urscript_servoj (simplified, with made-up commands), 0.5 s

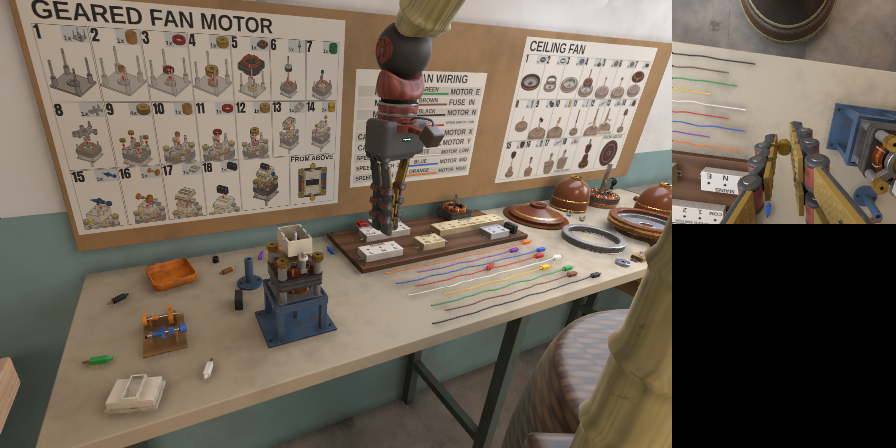R joints -34 4 36 101 -1 39 0, 440 270 198, 1 -1 -100, -57 82 -2, 13. Torso joints 273. Camera -174 368 459, 91 -1 -41, 1 -100 4
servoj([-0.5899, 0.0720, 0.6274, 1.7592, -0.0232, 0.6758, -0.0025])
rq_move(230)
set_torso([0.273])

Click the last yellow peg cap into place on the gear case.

servoj([-0.8493, 0.0841, 0.5810, 1.7111, 0.0044, 0.7678, 0.0691])
rq_move(255)
